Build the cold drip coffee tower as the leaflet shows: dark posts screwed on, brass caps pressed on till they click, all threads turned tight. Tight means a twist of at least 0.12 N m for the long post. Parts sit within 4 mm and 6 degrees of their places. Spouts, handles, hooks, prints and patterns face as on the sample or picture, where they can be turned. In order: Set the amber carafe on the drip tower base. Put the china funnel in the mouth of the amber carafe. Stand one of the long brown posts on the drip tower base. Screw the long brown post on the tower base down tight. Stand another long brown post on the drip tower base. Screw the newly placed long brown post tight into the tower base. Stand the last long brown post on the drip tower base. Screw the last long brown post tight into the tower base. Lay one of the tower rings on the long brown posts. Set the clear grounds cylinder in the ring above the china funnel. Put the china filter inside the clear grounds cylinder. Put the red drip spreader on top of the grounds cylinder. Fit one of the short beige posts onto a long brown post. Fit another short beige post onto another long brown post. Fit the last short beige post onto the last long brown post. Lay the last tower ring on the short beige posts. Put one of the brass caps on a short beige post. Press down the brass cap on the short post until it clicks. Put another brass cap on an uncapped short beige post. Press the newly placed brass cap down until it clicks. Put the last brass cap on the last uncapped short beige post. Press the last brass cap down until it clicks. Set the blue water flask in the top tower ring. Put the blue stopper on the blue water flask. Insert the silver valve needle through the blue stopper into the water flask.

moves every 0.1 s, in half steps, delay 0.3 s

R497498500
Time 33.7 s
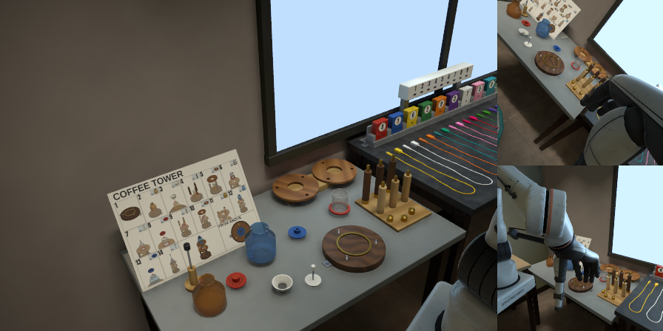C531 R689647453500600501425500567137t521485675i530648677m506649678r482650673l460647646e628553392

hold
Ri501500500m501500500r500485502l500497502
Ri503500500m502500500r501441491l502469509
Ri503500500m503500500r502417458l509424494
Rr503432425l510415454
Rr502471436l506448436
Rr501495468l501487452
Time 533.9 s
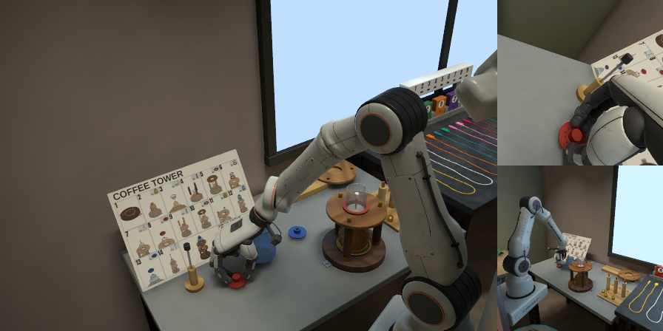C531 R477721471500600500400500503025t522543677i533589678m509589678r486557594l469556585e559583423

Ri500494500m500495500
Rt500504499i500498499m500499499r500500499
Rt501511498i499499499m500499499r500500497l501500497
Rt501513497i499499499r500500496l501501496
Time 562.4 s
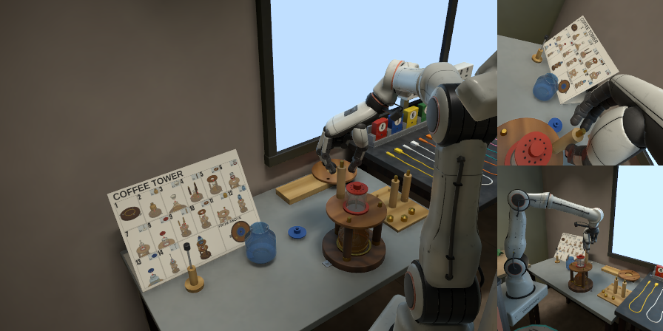C531 R557661513498600499402498521032t521540677i534593678m509593678r486557594l470556584e585577411

R551444534
R574468548499500499500
R586496555
R586518555
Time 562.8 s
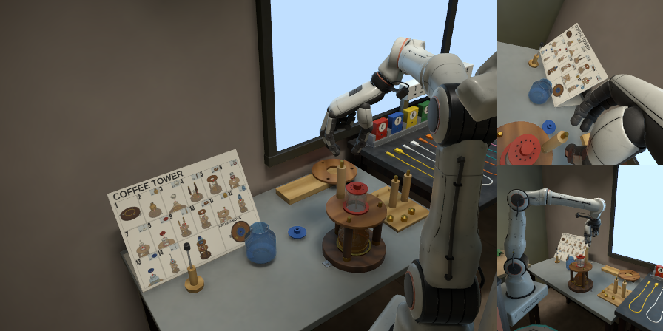C531 R561646515498600499402498520032t521540677i534593678m509593678r486557594l469555585e585577411

R584536555501500499500
R579544551
R577552548
R572558546500500497500
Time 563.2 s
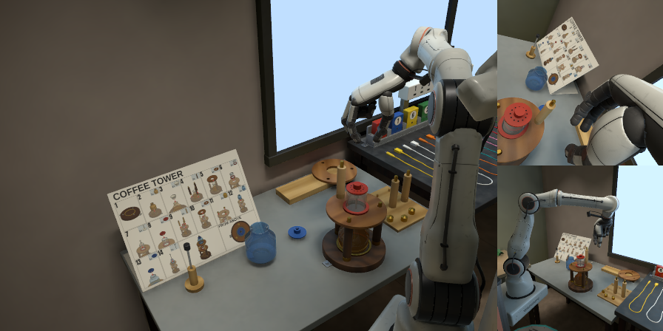C531 R579646527498600499402498520032t521540677i534593678m509593678r486557594l469555585e590580424

R568564545
R565568542503500497500
R562576539
R554578534
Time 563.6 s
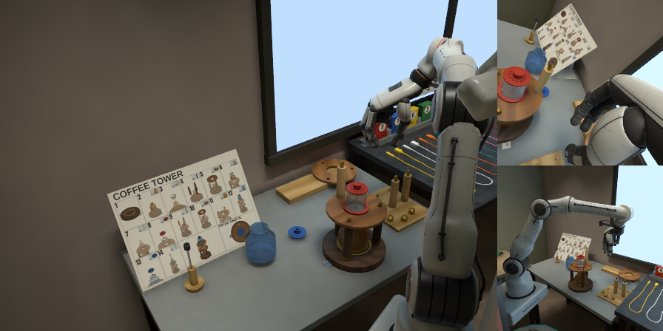C531 R596657538498600499402499520032t521540677i534593678m509593678r486557594l469555585e597587438

R541580527
R528576517503500497500
R513564507
R503548500
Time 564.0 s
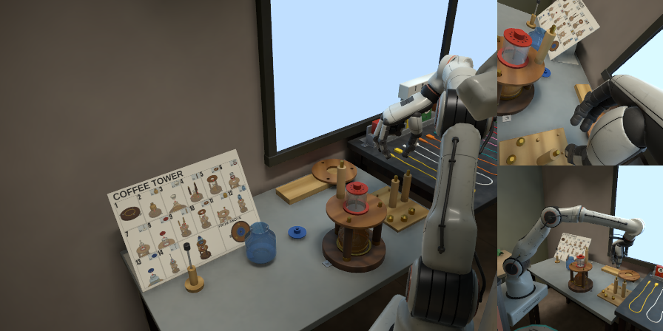C531 R609674546499600499402499520032t521540677i534593678m509593678r486557594l469555585e605596449

R499526499
R499506499
hold
hold
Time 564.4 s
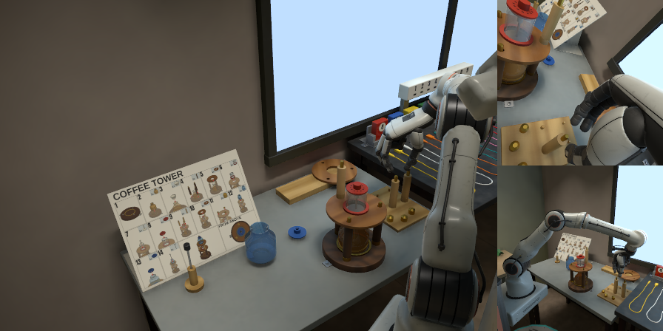C531 R611687548500600499402500520032t521540677i534593678m509593678r486557594l469555585e607601453

R497514492
R494530486
R494538489
R497538494
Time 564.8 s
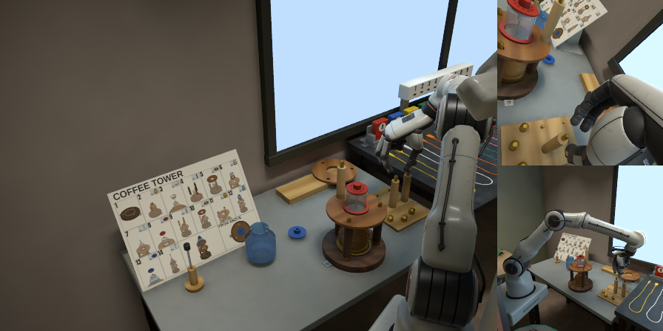C531 R611687548500600500402500520032t521540677i534593678m509593678r486557594l469555585e607601453

R499538496
R499532499
R499518499
hold
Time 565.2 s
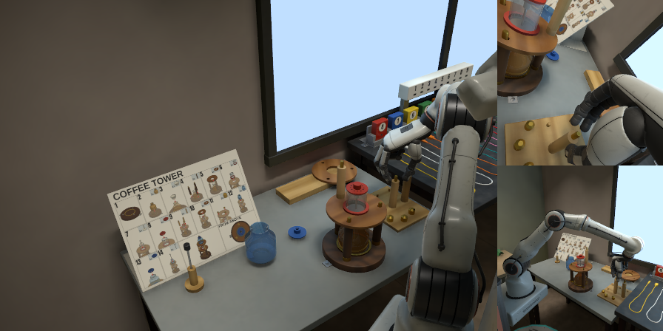C531 R611696546500600500402500520032t521540677i534593678m509593678r486557594l469555585e607601453

hold
hold
Rt500503500i500498500m500497500
Rt500505500i500496500m500495500
Ri500496500
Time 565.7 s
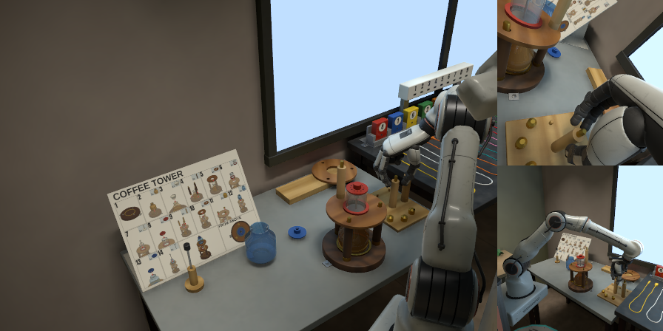C531 R610700547500600500402500520032t521540677i534593678m509593678r486557594l469555585e607602454

Rt500504500i500495500m500495500
Rt500504500i500495500m500495500
Rt500504500i500495500m500495500
Rt500499500i500495500m499500500
Rt500504499i499499500m500498499
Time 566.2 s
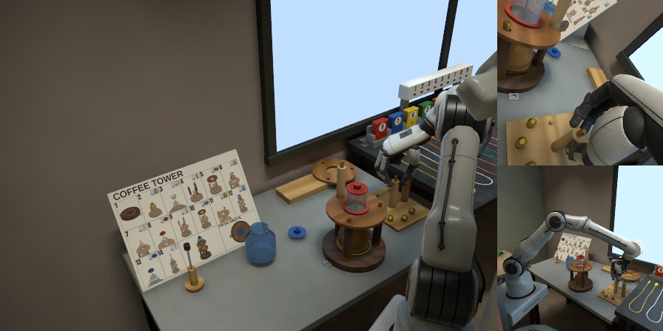C531 R610700547500600500402500520022t521545677i534588678m509588678r486557594l469555585e607602454

Rt501513496i498496498m500494497r500501497l501501497
Rt502518495i498494498m500492497r500500496l501501496
Ri499493497r500500496
Rm499492497r500500496l501501496
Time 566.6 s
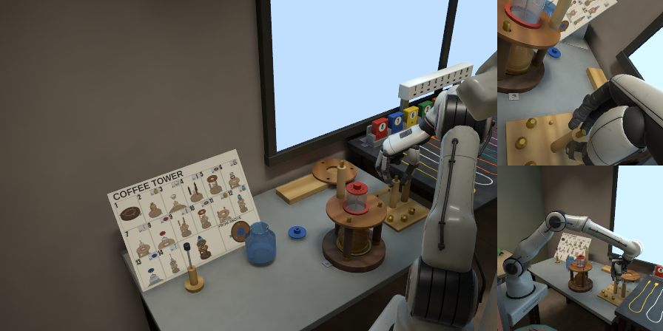C531 R610699547500600500402500520019t521545677i534584678m509586678r486557594l469555585e607602454

Rr500500496
Rr499500496l501501497
Rr499501496l500501497
hold
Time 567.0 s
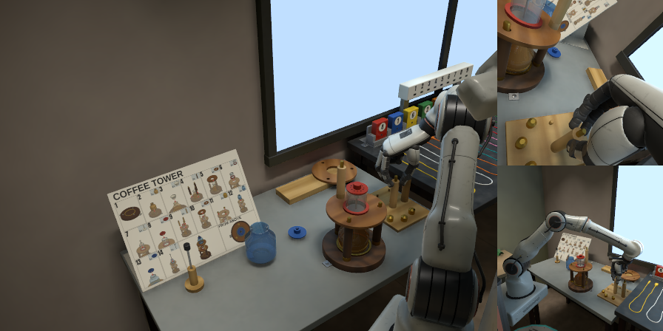C531 R610700547500600500402500520016t521548676i534584678m509585678r486557589l470557580e607602454

Rr500501496l500501497
hold
R499496499r500501497l500501497
hold
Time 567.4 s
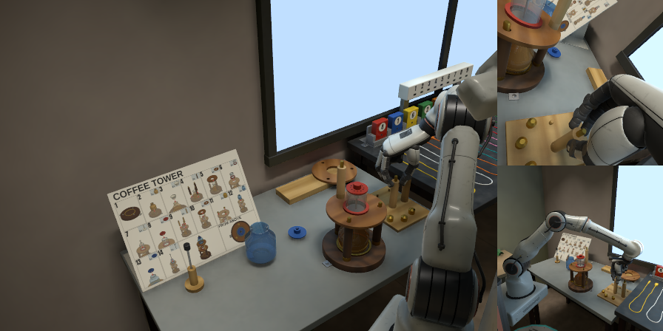C531 R610700547500600500402500520016t521548676i534585678m508585678r486558584l470558576e607602454

Rr500502498
hold
R500498497
R500486497t501515496r499502499
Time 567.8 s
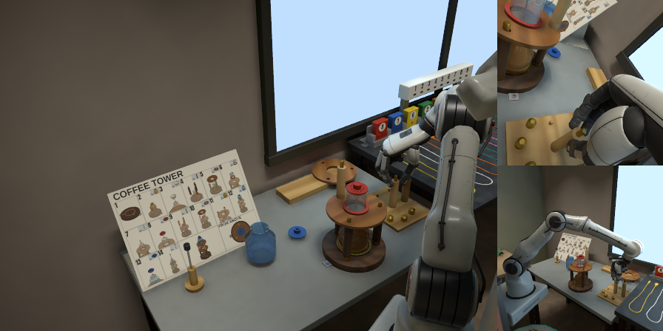C531 R610699547500600500402500520016t521548676i534585678m508585678r486558581l469559573e607602454

R500462497
R497438494
R494420489t501515495i498492498m500492497
R487410479t501518494i498491497m500491496
R480408466t501520494i498490497m500490496
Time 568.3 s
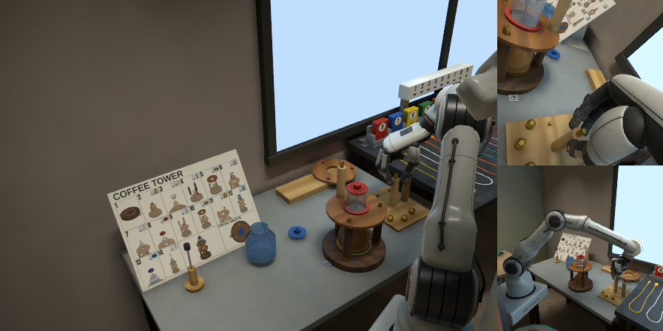C531 R610696546500600500402500520015t521548676i534585678m508585678r486561579l469560572e607601453

R474412458t502521493i498489496m500489495
R473414453
R472414449
R470418445
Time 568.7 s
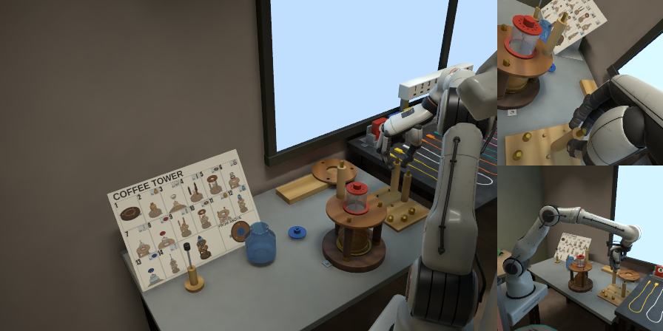C531 R608678542500600501402500520015t521549676i534585678m509585678r486561579l469560572e604593446

R469422441
R466424438
R463430435
R459436428
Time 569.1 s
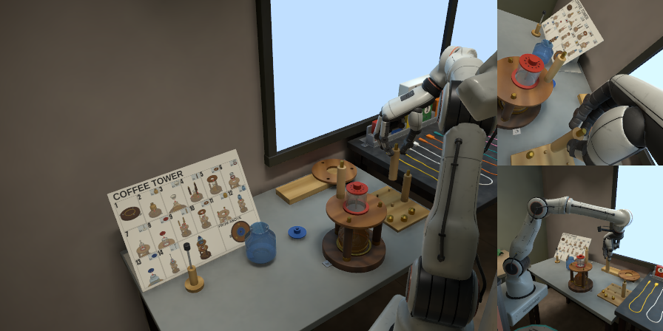C531 R602659531501600501402500520015t521549676i534584678m509585678r486561579l469560572e598585433

R457452421
R454474415
R456502420
R464530434
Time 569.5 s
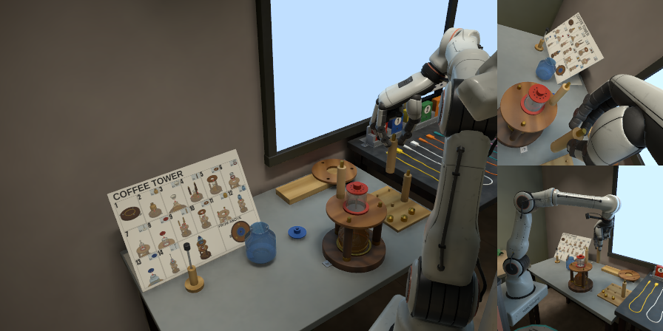C531 R594644517501600501402500520015t521549676i534584678m509585678r486561579l469560572e592579418

R474546455
R487548479
R497536494
Rt502518494i498491497m499490496
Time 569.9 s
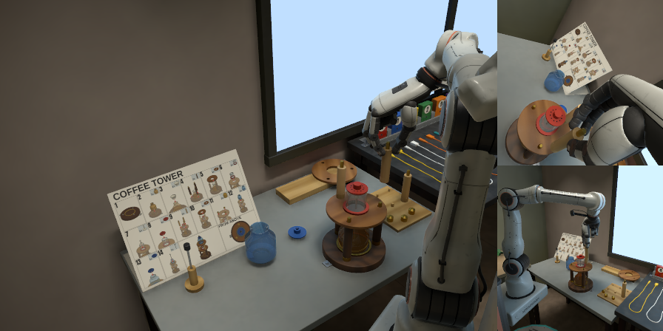C531 R585644501501600501402500520015t521549676i534584678m509585678r486561579l469560572e585576401

Rt502519494
R499498499t502518494
Rt501514496i499493498m500492497
hold
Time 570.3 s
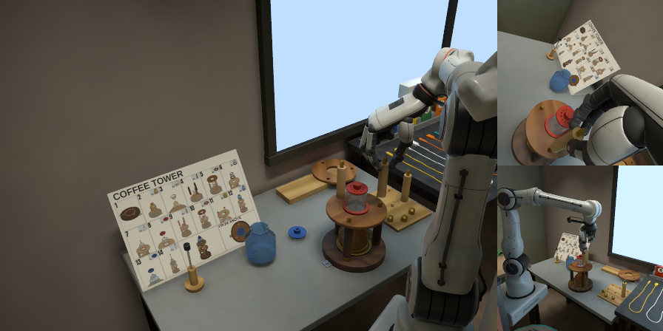C531 R583652498500600500402500520015t521549676i534584678m509585678r486561579l469560572e585576399

R500500500
hold
hold
hold
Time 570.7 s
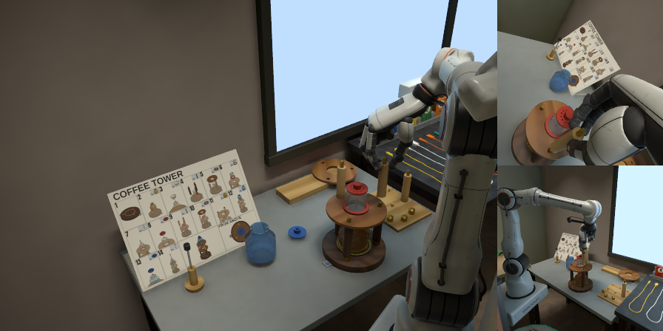C531 R583652498500600500402500520015t521548676i534584678m509585678r486561579l469560572e585576399

R500512503
R500522506499500501500
R499524504
R500520503t501515495
R500512500
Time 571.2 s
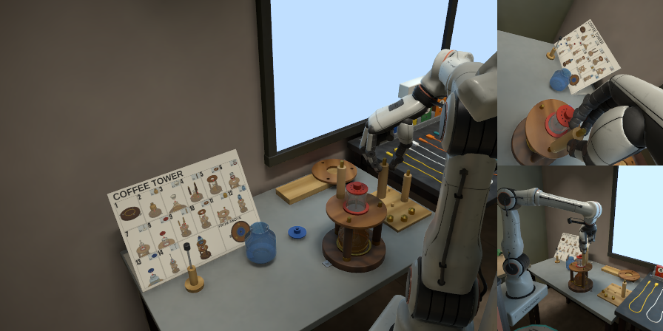C531 R583654499500600500402500520015t521548676i534584678m509585678r486561579l469560572e585576400

hold
hold
hold
hold
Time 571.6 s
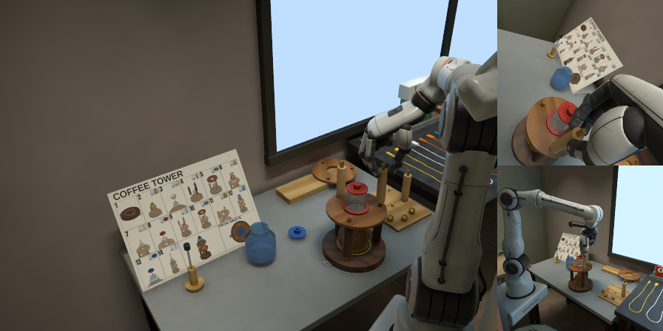C531 R583657499499600499402500520015t521548676i534584678m509585678r486561579l469560572e586576402

hold
R499500499
R499504499
R499508499
R499510499
R499510499
R500508500t502514496
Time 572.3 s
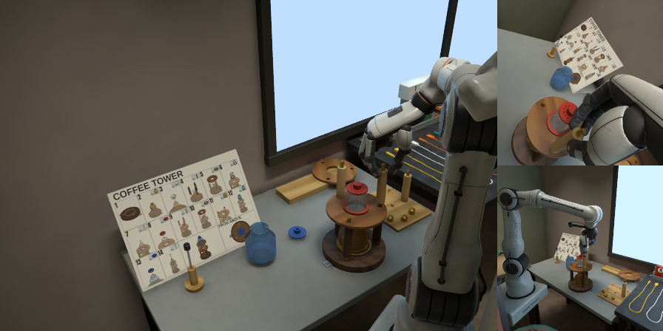C531 R583658499500600500402500520015t521548676i534584678m509585678r486561579l469560572e586576401

R500510500t502515496i498492498m499491496
R500512500501500501500t502517495i498491497m499490496
R501514499t502519494i498490497m499489495
R503516497t502520493m500489495
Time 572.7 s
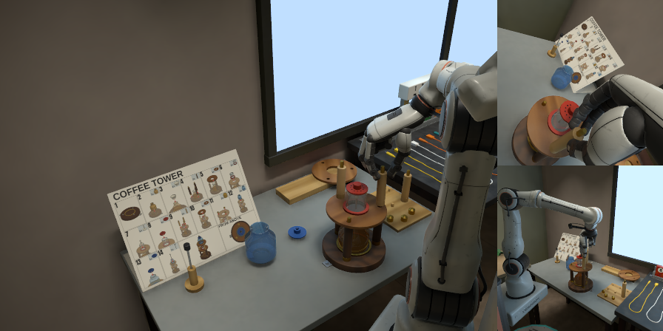C531 R583660499499600500402500520015t521549676i534584678m509585678r486561579l469560572e586576402

R501516499
R500516500
R499516499
hold
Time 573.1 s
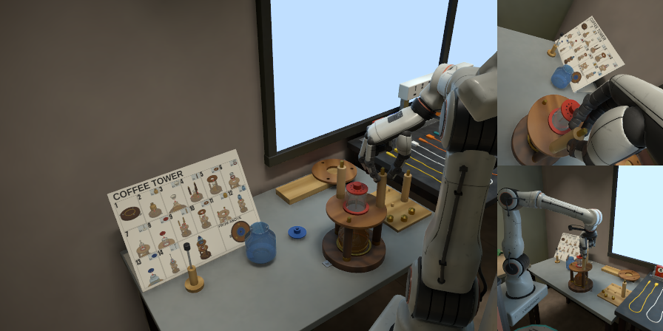C531 R583662499499600500402499520014t521549676i534584678m508585677r486561579l469560572e586576402

R500496500
hold
hold
hold
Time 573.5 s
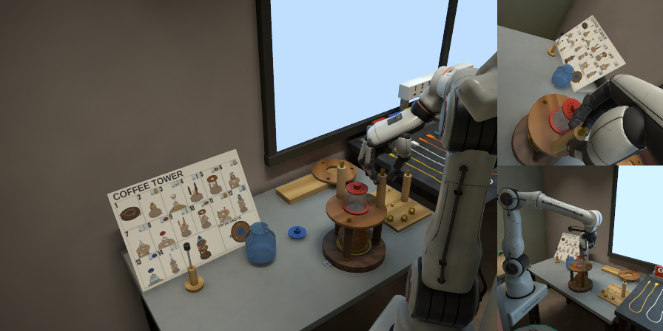C531 R583663499499600500402499520014t522549676i534584678m508584677r486561579l469560572e586576402

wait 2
R501496496
R501496493
R503496494
hold
Rt501520494i497490496m500490496
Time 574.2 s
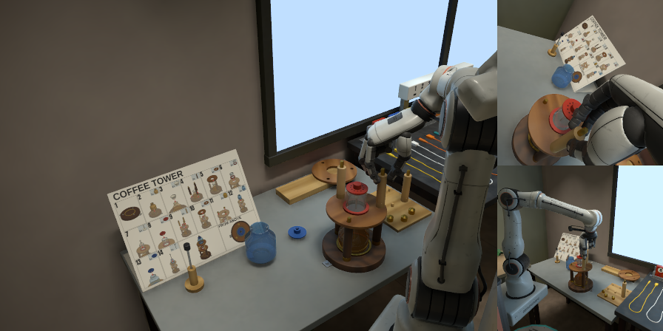C531 R583662499499600500402499520014t522549676i534584678m508584677r486561579l469560572e586576402

hold
R499498499t500515495i498492497m500493497
Rt500505498i500497499m500497499
Rt500499500i501500500m500501500
Rt500499500i500502500
Rt500499500i500502500m500502500
Rt500499500i500503500m500502500
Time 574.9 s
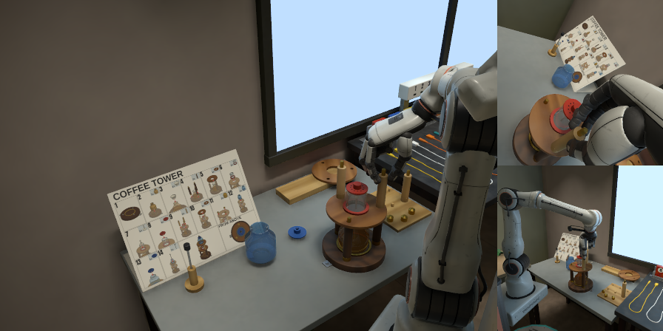C531 R584662498499600500402499520016t522547676i535584678m508584677r486561579l469560572e586576401

Rt500495500i500507500m500506500r500499502l500499502
Rt500494500i499506500m500507500l500500504
Rt500496500m500505500r500497508l500498505
Rr500498505l501497508
Rr500496506
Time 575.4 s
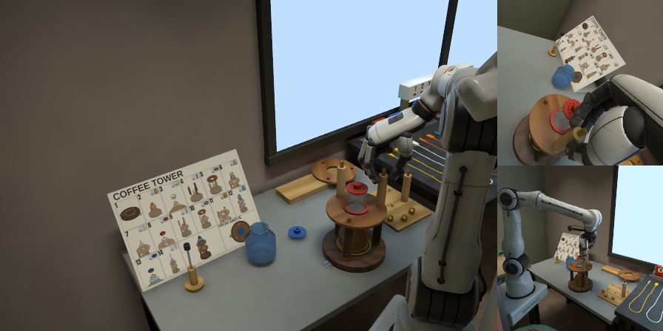C531 R584662498499600500402499520026t522543676i535591678m508590677r486560580l469559573e586576401

Rr500497505l501500504
Rl501500502
Rr500500503l501500502
Rr500501502
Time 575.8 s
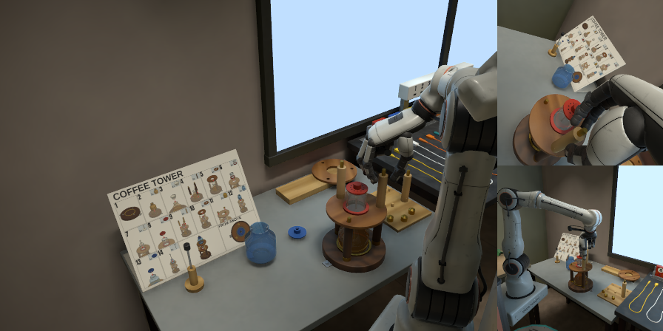C531 R584662498499600500402499520032t521540676i534593678m509593677r486556588l469556582e586576401

R500494500l501499501
R500474500r500501502
R501450501r500501502
R510430510r500501501
R518422527
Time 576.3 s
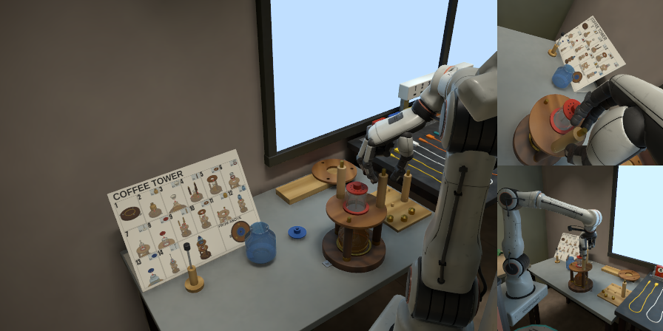C531 R584662498499600500402499520032t521540676i534593678m509593677r486556592l470556584e586576401

R537440554
R553466575
R561494586
R561516586
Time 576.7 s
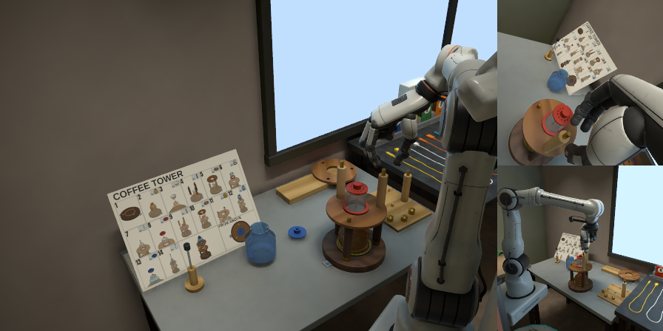C531 R586648501499600501402499520032t522540676i534593678m509593677r486557594l470555584e586576402

R560532585
R557542582
R555550578
R554556576
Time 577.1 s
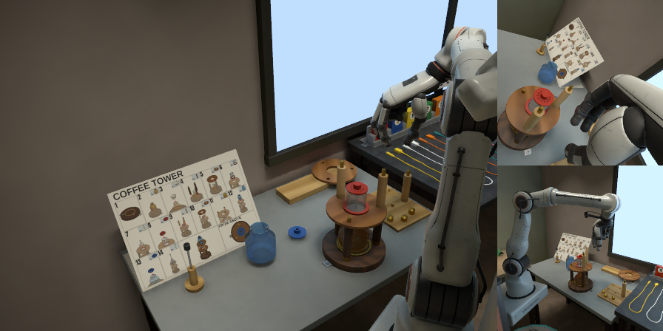C531 R598645518498600499402499520032t522540676i534593678m509593677r486557594l470555584e594580422

R551562573
R548566571503500497500
R547572566
R541576561
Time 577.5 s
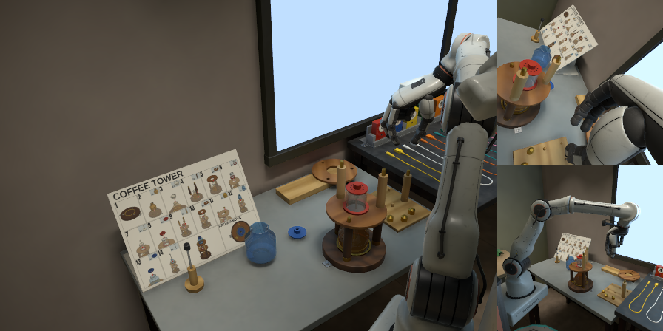C531 R610655536498600499402498520032t522540676i534593678m509593677r486557594l470555584e603590441

R533580547
R523580534
R511568517
R506556506
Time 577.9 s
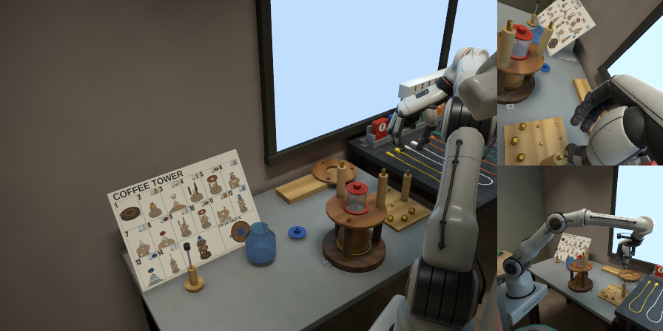C531 R620670551499600499402499520032t522540676i534593678m509593677r486557594l470555584e612605456

R501530499
hold
hold
hold
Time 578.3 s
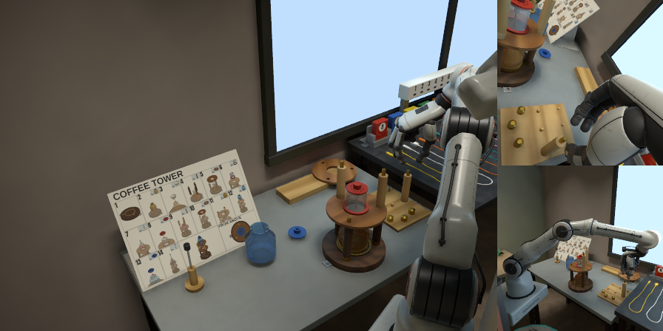C531 R624685556499600499402499520032t522540676i534593678m509593677r486557594l470555584e614612461

hold
R499514493501500499500
R496532487
R496540490
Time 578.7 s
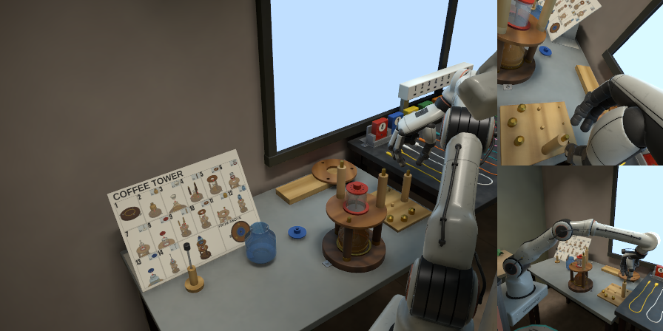C531 R624687556499600500402499520032t522540676i534593678m509593677r486557594l470555584e614612461

R499540496
R499538499
R499532499
R499520499
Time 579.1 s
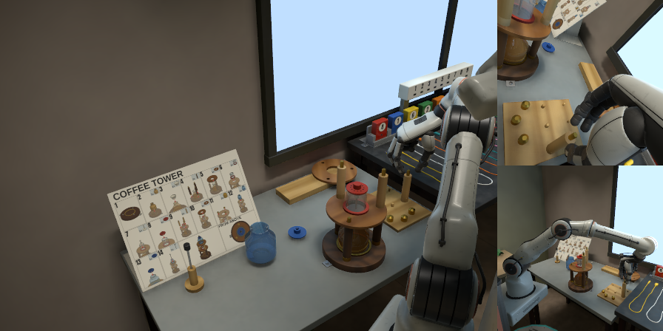C531 R623694554500600500402500520032t522540676i534593678m509593677r486557594l470555584e614611460

hold
hold
hold
Rt500502500i500498500m500498500
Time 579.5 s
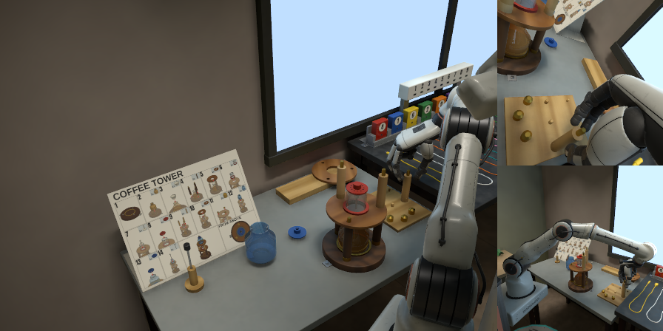C531 R623700554500600500402500520032t522540676i534593678m509593677r486557594l470555584e614612461

R497500497t500504500i500496500m500496500
Ri500496500
Rt500504500i500496500m500496500
Rt500503500i500496500m500496500
Rt500503500i500496500m500496500
Rt500503500i500495500m500496500
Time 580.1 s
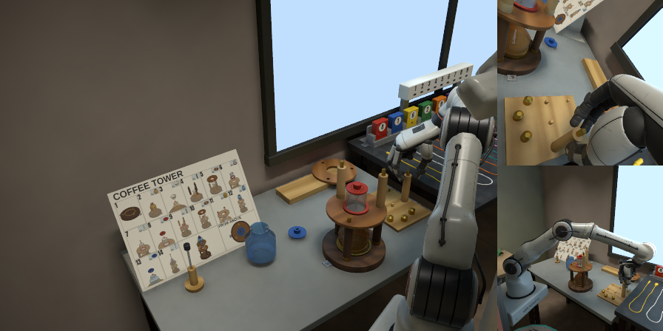C531 R623700554500600500402500520025t522544676i534589678m508590677r486557594l470555584e614612461

R500498497t500499500i500501500m500496500
Rt500503499i499498499m500499499
Rt501512497i499494498m500497498r500501497l500501498
Rt501517495i499492498m500495497r500500496l501500496
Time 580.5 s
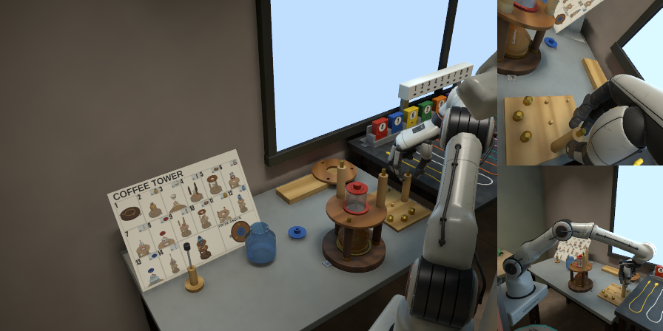C531 R623700554500600500402500520018t522546677i534585678m508586678r486557594l470555584e614612461

Rr500500496l501501496
Ri498492498m500494498r500500496l501501496
Rr500500496l501501496
Rr500501496l500501497
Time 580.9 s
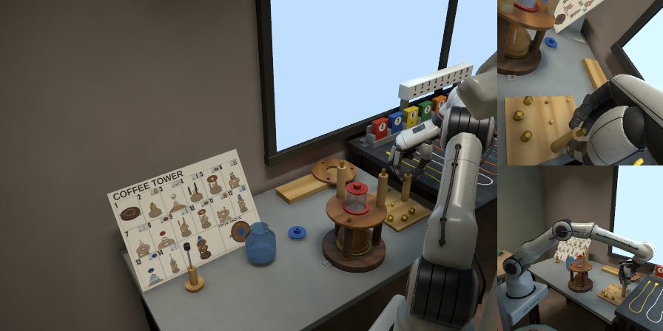C531 R623700554500600500402500520016t522548676i534585678m509585677r486557591l470556582e614612461

Rr500501496l500501497
R499484499r499501496l500501497
R499462499
R497436497t502515496i498491497m500493497r499501497l500501497
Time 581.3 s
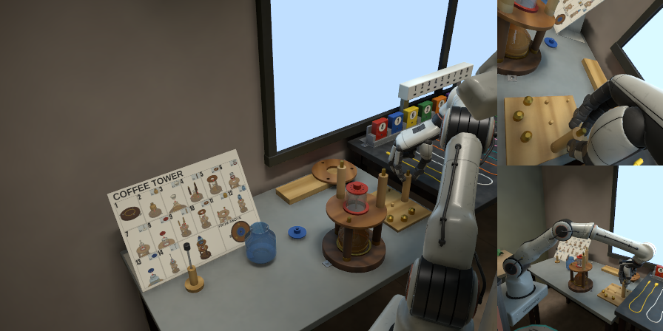C531 R623700554500600500402500520016t521548676i534585678m509585677r486557586l470557577e614612461

R494416492r500502498
R490404487t502517495i498490497m500492497r500502498l500501498
R486400483500498500500t502519494i498489496m499491496r500502499
R482400479t502520493i498488496r499502499
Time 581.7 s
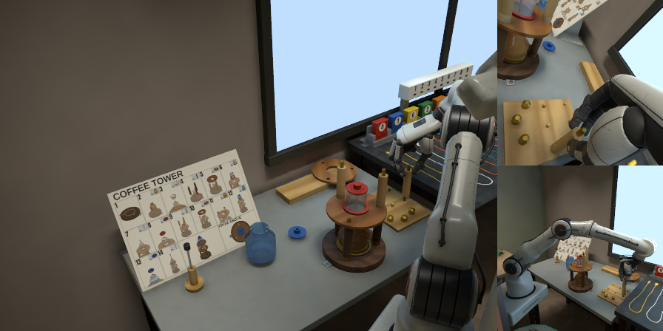C531 R623693554500600501402500520015t521548676i534585678m509585677r486558582l469558574e614610460

R479400476499496499500
R472402469
R466408463499496501500
R459414456499494501500
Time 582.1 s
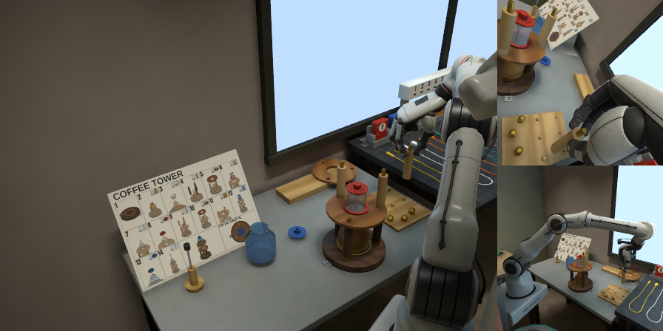C531 R620672551500600501402500519015t521548676i534584678m508584677r486560580l469559572e611603454

R453422451
R447426442497496500500
R445432437497496500500
R440440435497496500500
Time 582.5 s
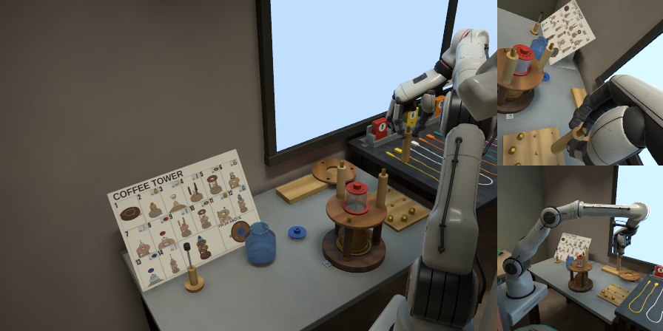C531 R613652543500600502401500516015t521549676i534584678m508584677r485561580l469559572e606595447

R437446432499496501500
R437452430499494501500
R435460427
R432468424496496501500
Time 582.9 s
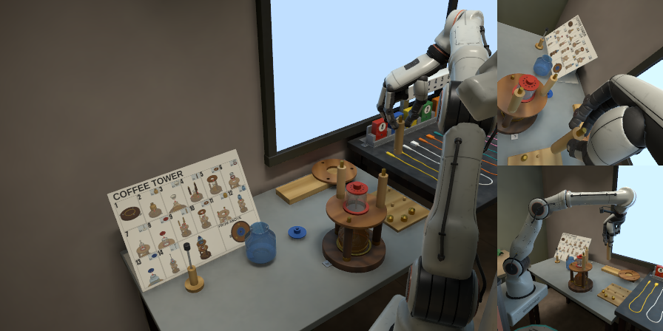C531 R601637530501600502401501513015t521549676i534584678m508584677r485561580l469559572e598586434

R429476424496496501500
R429486424499496501500
R429496421499494501500
R429508421
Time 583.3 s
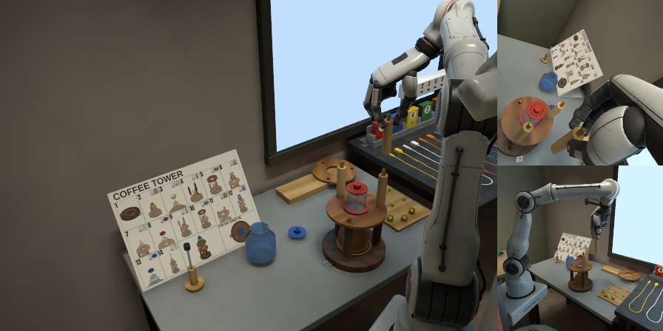C531 R587628515501600502401501510015t521549676i534584678m508584677r485561580l469559572e591579418

R430520423499496501500
R435536430499496501500
R445554439497496503500
R459570454497496503500
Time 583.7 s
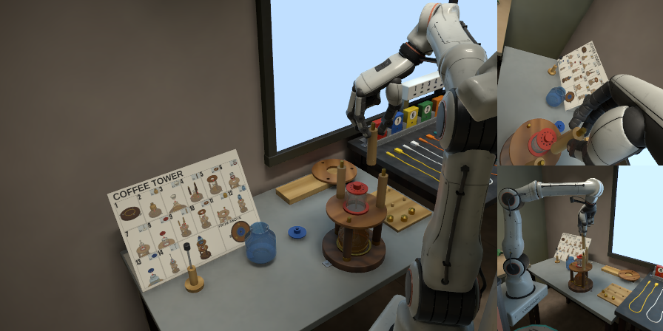C531 R572627498501600502400501507015t521549676i534584678m508584677r485561580l469559572e585576400

R473580470
R486578486
R496564496
R499540499
